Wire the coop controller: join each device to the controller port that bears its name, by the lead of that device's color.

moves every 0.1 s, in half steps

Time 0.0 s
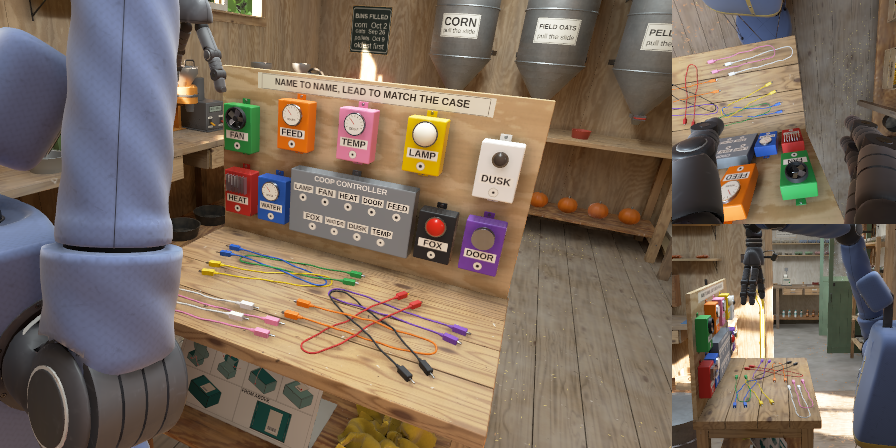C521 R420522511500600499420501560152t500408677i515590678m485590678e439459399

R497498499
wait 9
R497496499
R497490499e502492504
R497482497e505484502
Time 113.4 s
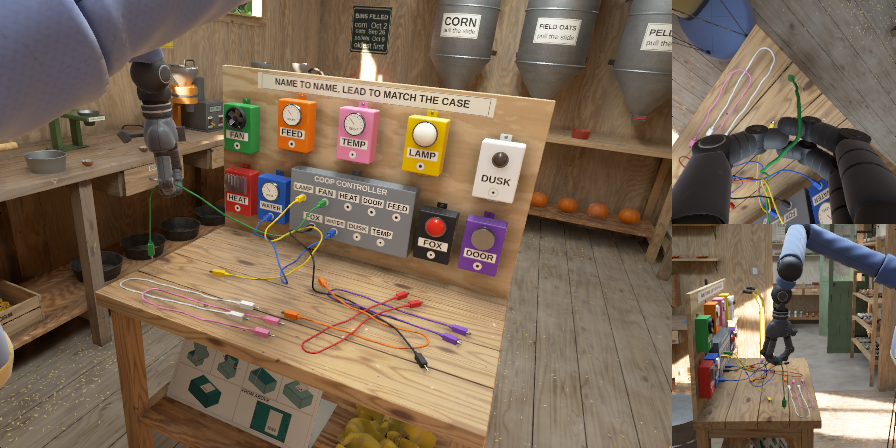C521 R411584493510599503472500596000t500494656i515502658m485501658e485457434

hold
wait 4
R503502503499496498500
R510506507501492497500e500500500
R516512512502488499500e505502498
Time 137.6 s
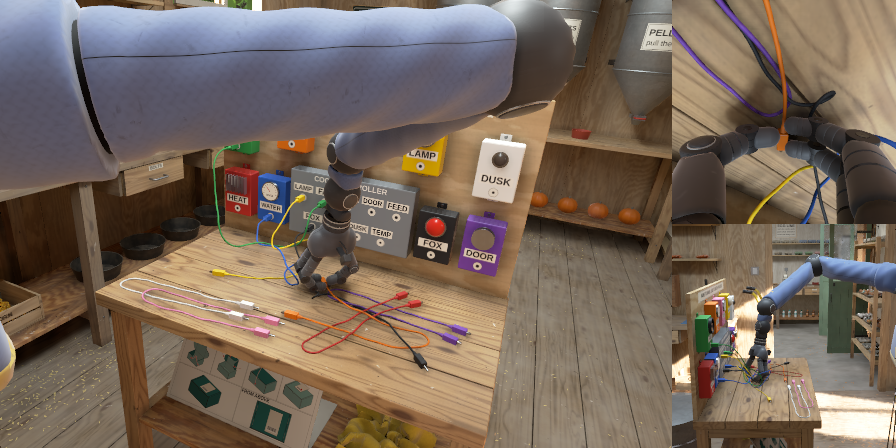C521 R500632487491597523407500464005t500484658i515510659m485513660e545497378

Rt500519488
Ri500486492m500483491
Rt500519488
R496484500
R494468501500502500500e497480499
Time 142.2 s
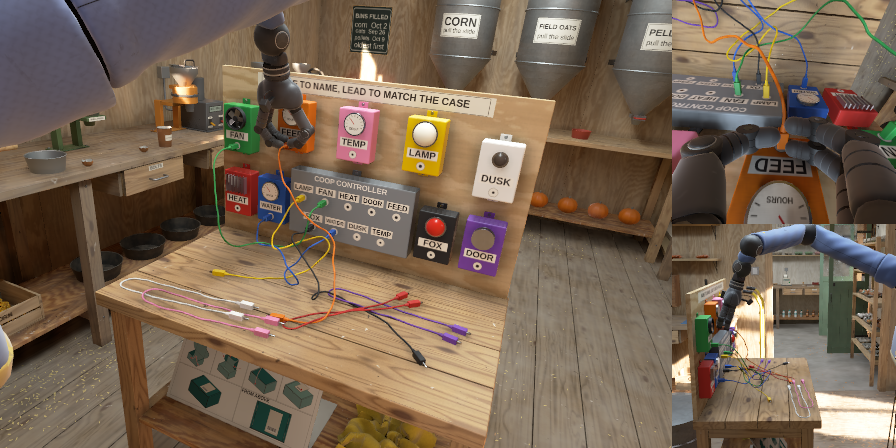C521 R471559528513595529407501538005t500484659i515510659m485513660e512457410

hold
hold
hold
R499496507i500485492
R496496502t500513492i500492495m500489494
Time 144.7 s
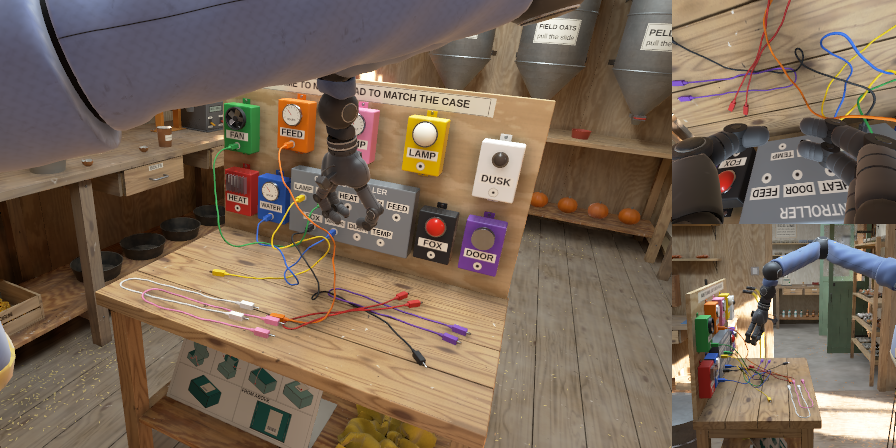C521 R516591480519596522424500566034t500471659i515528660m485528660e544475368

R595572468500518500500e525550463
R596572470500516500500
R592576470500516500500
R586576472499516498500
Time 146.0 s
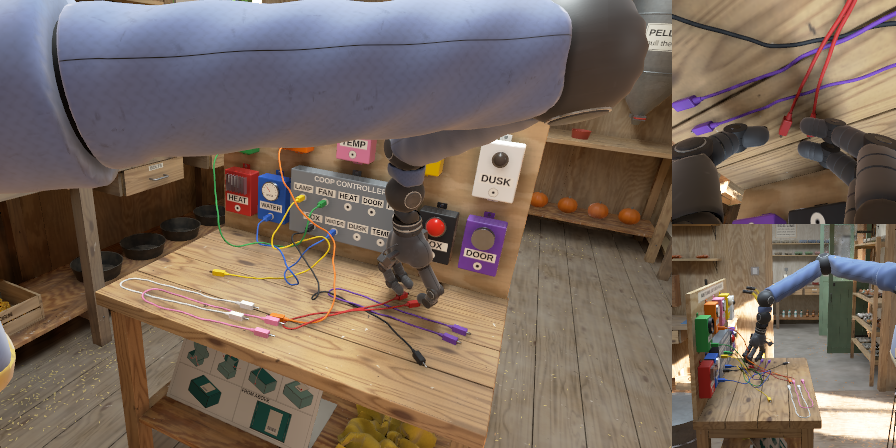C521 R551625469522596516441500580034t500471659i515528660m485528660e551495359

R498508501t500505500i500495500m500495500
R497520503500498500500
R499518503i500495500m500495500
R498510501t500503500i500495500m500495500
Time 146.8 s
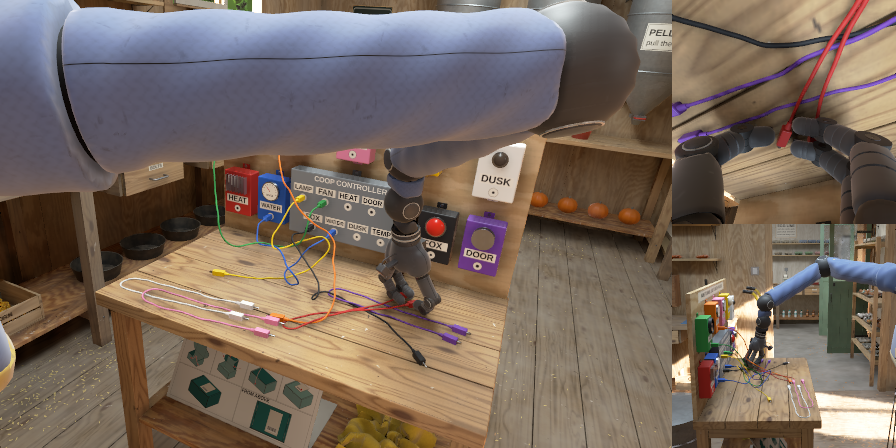C521 R551631470522596516440500580018t500478659i515518660m485519660e551499361

R498506501t500505497i500495498m500495498
R497506499t500508495i500493497m500492497
R499506498500500500500
R499504498t500498502i500504502m500504502
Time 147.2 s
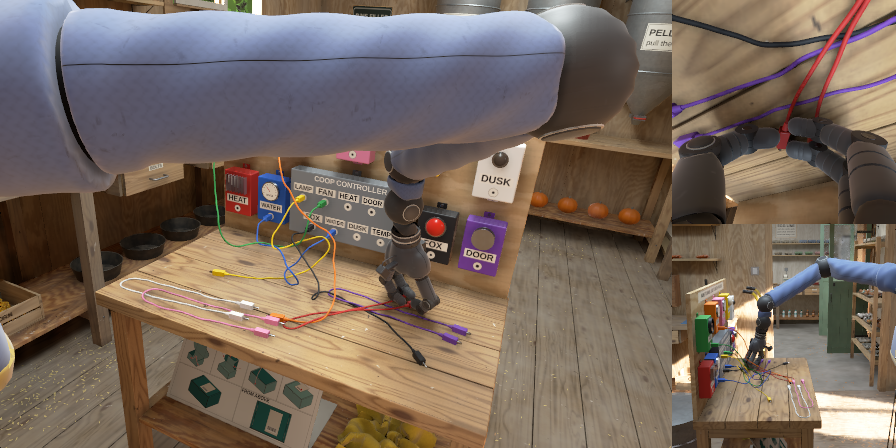C521 R551632470521596517440499580007t500484656i515514657m485514658e551499360

Rt500496504i500506504m500506503
Rt500495504i500507504m500507503
Rt500500501i500505504m500504503
R497504499t500507500i500498502m500497501
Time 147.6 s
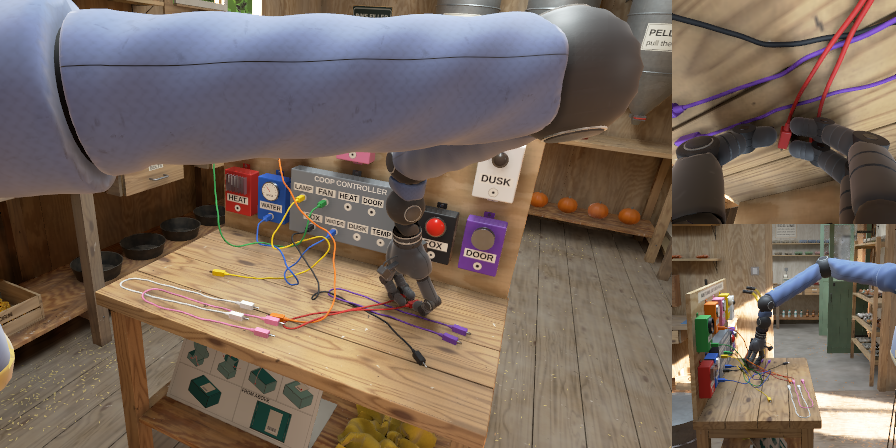C521 R551632470521596517440499580014t500480659i515516659m485517659e551500360

R497508499497500497500i500497501
Ri500501501m500495500
R498510496t500499499m500499500
R500510496498502496500t500507495i500495498m500495497
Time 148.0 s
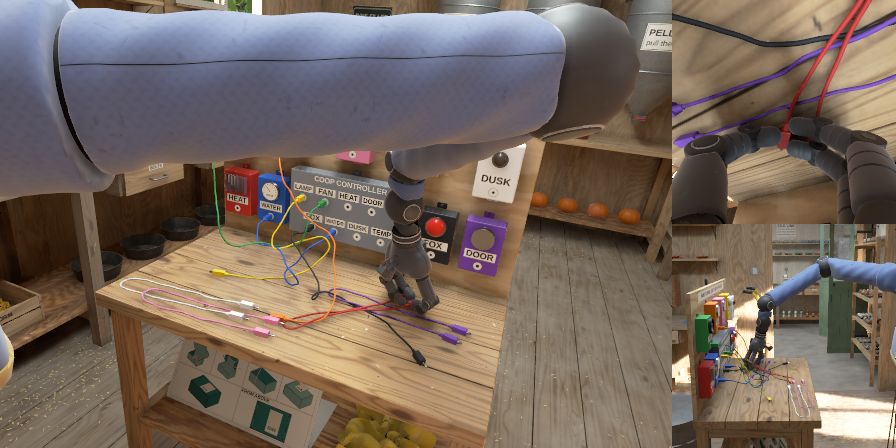C521 R551632470521596517440499580006t500485660i515514659m485514660e551500360

Rt500514490i500489495m500489494
R498510496497500497500t500519488i500485493m500485492
hold
hold
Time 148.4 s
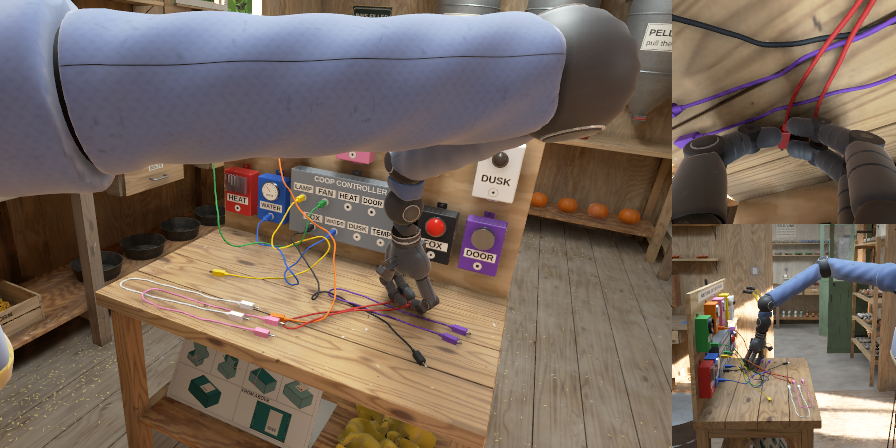C521 R551632470522596518440499580005t500486659i515512658m485514659e551500360

Rt500519487
Rm500484492
hold
hold
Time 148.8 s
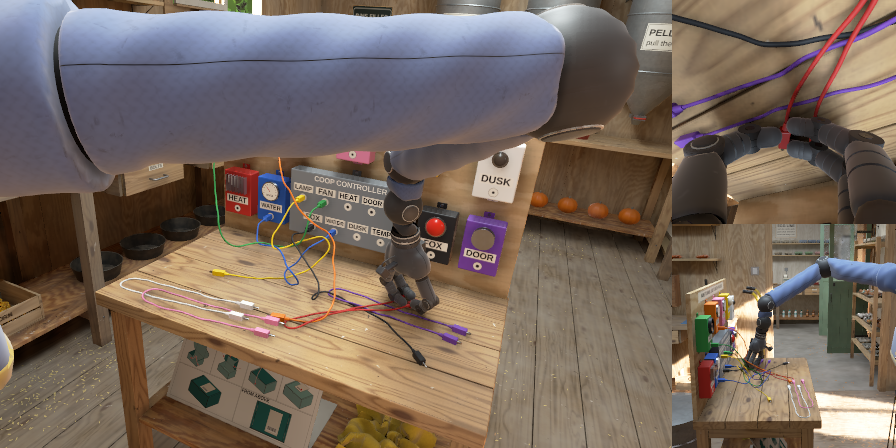C521 R551632470522596517440500580005t500486659i515512658m485514659e551500360

hold
hold
hold
hold
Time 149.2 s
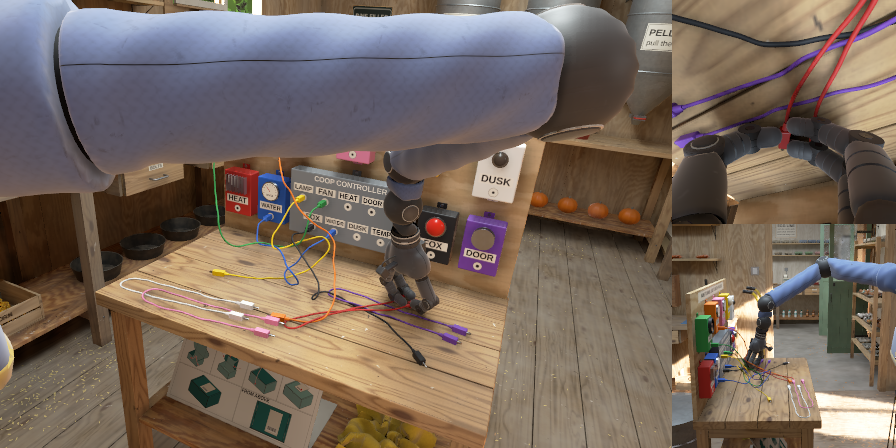C521 R551632470522596517440500580005t500486659i515512658m485514659e551500360

hold
hold
hold
hold
hold
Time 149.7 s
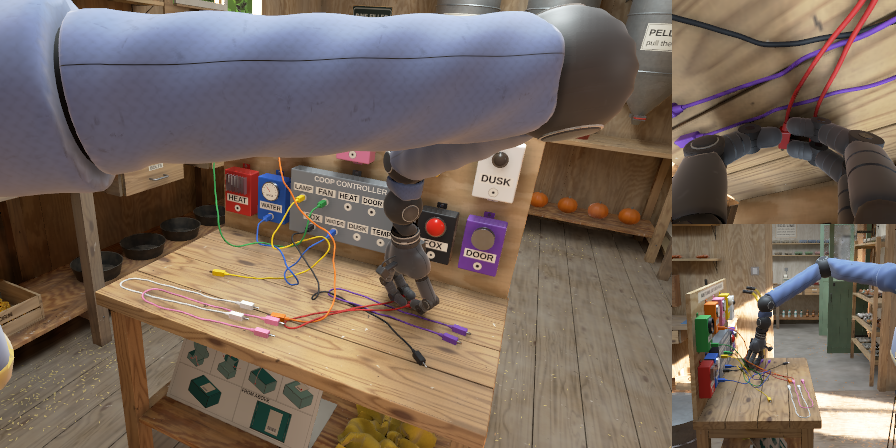C521 R551632470522596517440500580005t500486659i515512658m485515659e551500360

hold
hold
hold
R497490499
R493470499e496480506
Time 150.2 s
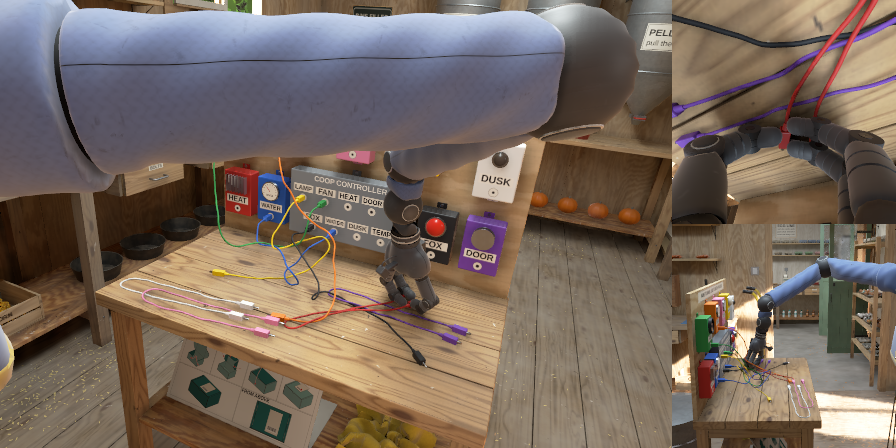C521 R551632470522596517440500580005t500486659i515512659m485515660e551499360

R482448499497498499500
R466432498497496499500t500519487i500486492m500483491
R441426491497494497500
R418424488497492497500
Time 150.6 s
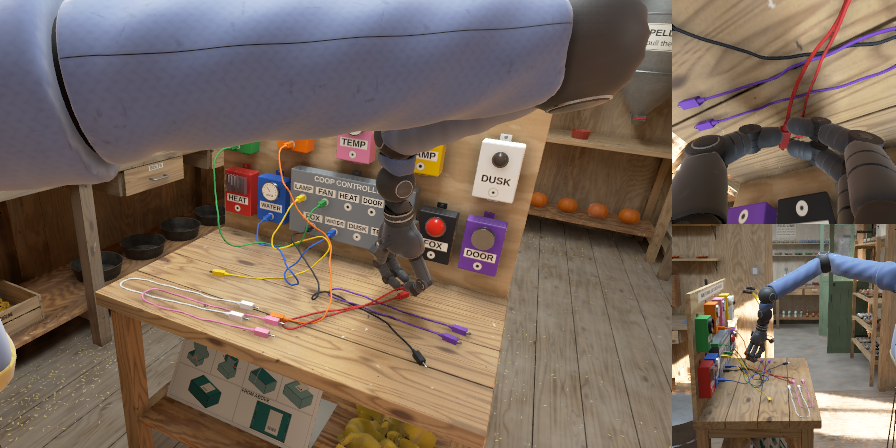C521 R544619469523596516437502578005t500487659i515513659m485515660e550491360

R405432488495490498500e488458516
R396440487495490498500e485456524
R389446486495490498500e482460532
R388450484495490498500
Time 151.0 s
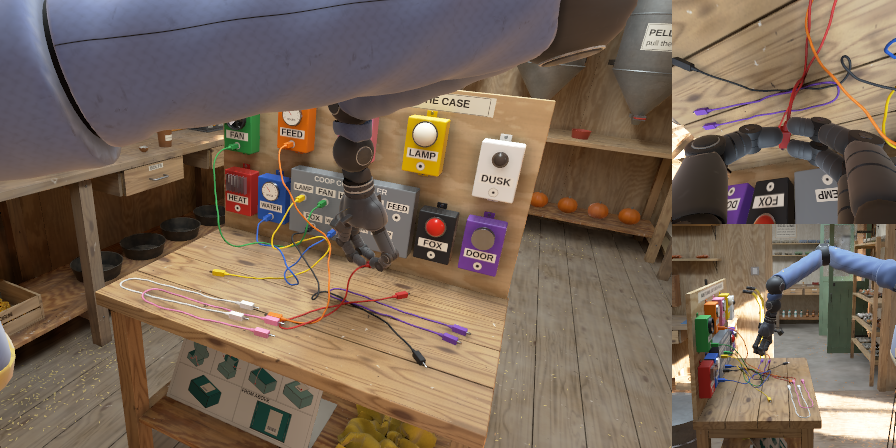C521 R522605466524596516432505573005t500487659i515513659m485515660e547481364

R387454487495490498500
R384456495495490498500
R382462505494490496500e463464574
R380470512494488496500e454464584
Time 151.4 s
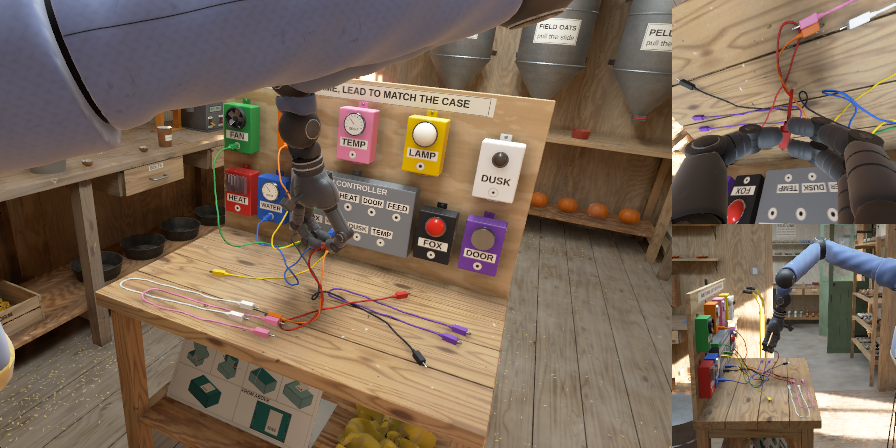C521 R501597464525596515427509568005t500487659i515513659m485515660e540473376

R378476522495488498500e447470592
R381482527495490498500e442478596
R385488536495490498500e437486598
R385494542495490498500e429492602
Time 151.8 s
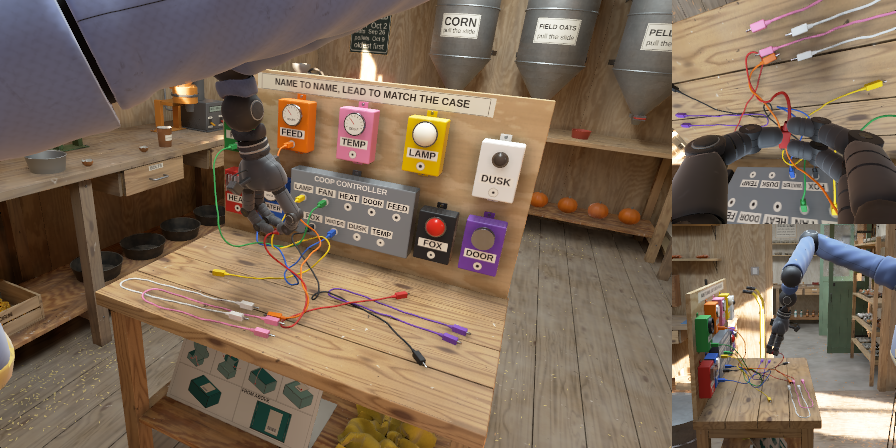C521 R472592471527595514421513560005t500487659i515513659m485515660e526466399

R386498544497490497500e426494599
R385500547497488497500e422496594
R391502551498488496500e417504589
R394504556498490496500e416508586
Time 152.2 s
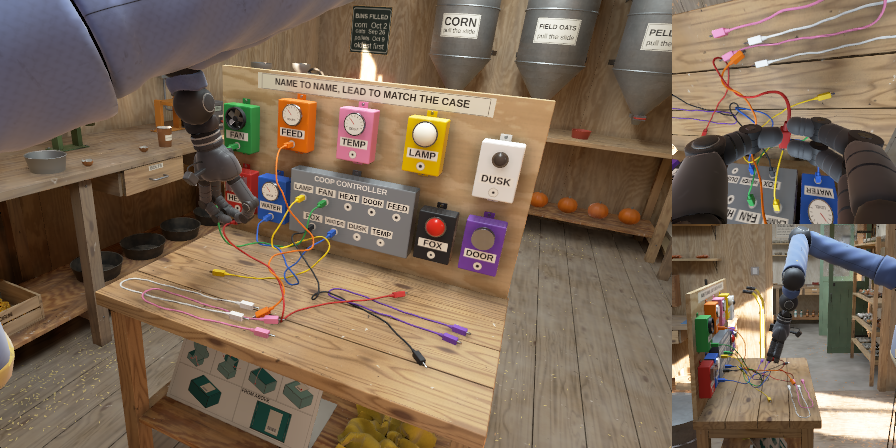C521 R451592480528595514417517554005t500487659i515513659m485515660e506465421

R400510565498490496500e414514582
R407518572498488496500e409512576
R421524579498488496500e400490565
R436530588499490498500e399492558
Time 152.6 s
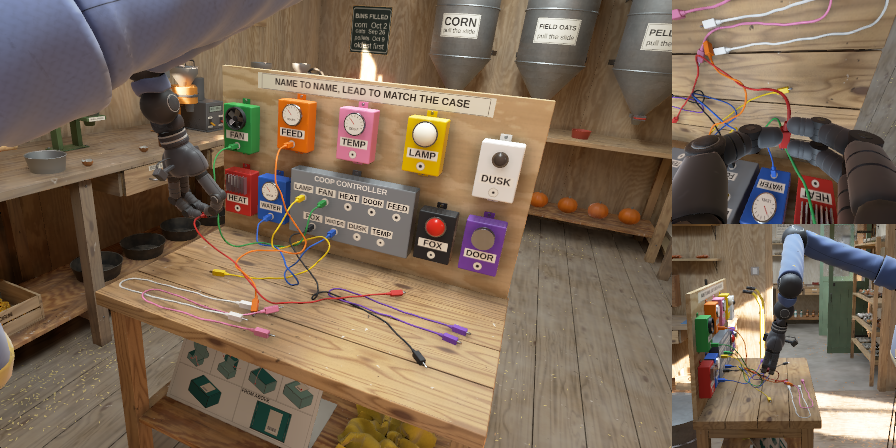C521 R429596495530594514414521546005t500487659i515513659m485515660e483465439

R455536595499490498500e402494550
R473540602501488497500e416512546
R495540607500488496500e441534539
R516540605501490497500
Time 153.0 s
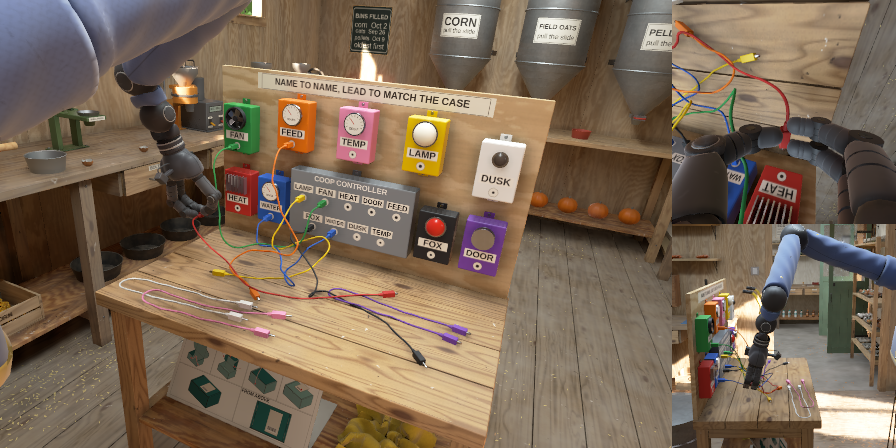C521 R421606520532594514411525538005t500487659i515513659m485515660e464467449

R532532591504494498500e493558523
R540522570e505550515
R536512547
R527506532
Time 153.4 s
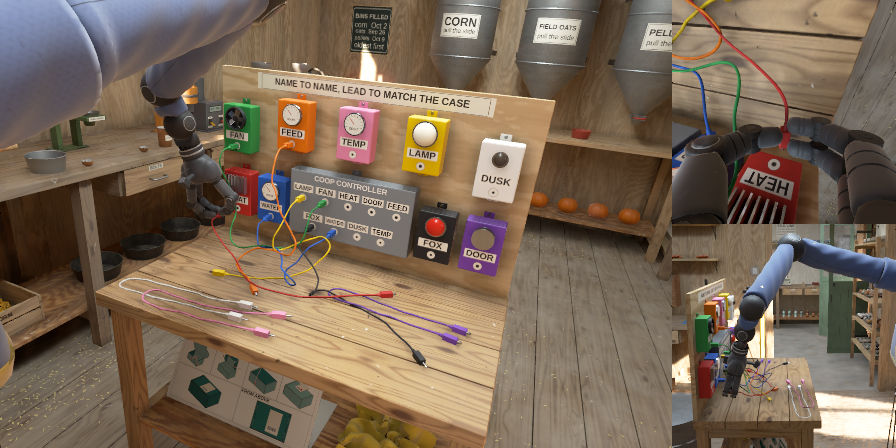C521 R428612537532593515410525536004t500487659i515513659m485515660e462476453

R515502515
hold
hold
hold
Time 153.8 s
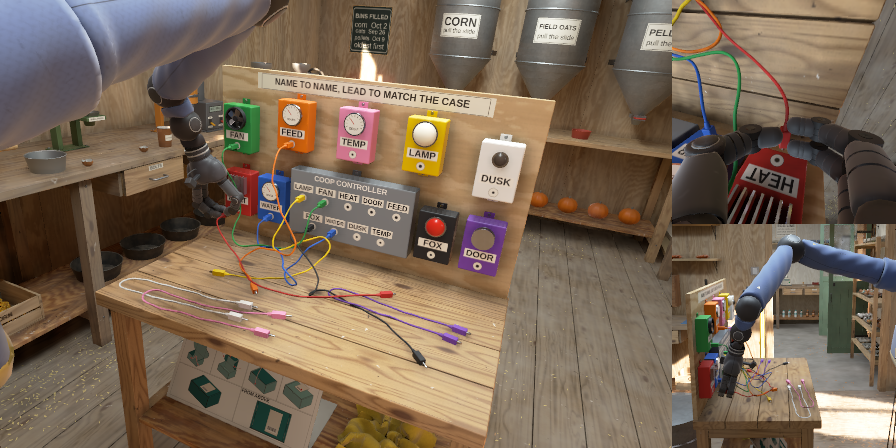C521 R430612539532593516410525536004t500487659i515513659m485515660e463477453

hold
hold
R501500497
hold
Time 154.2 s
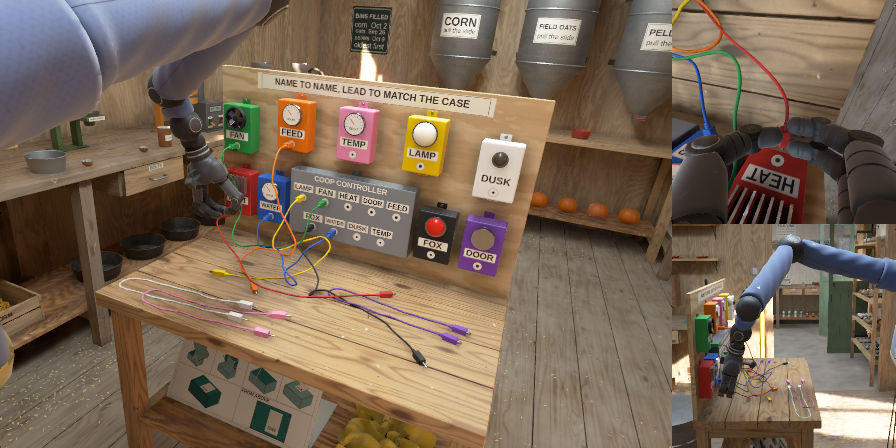C521 R430612539532593516410525536004t500487659i515513659m485515660e463477453

hold
hold
R501494502
R506492504
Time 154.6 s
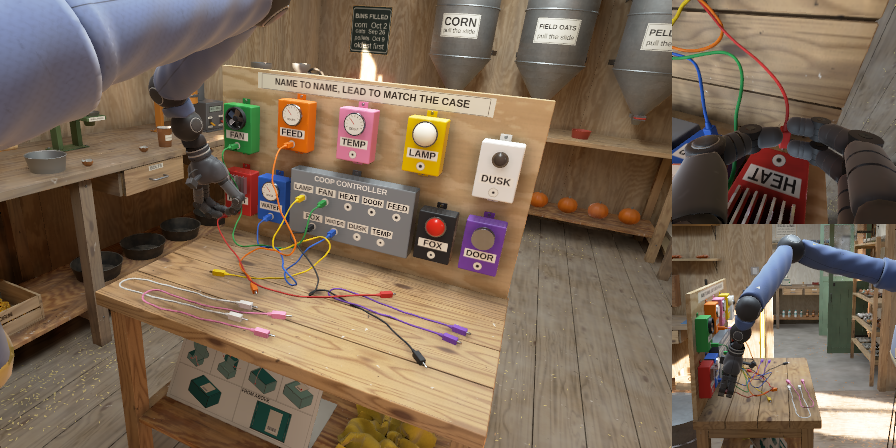C521 R430613539532593516410525536005t500487659i515513659m485515660e463477453

R508490508
R508490508502498499500
R505494506
R502496505
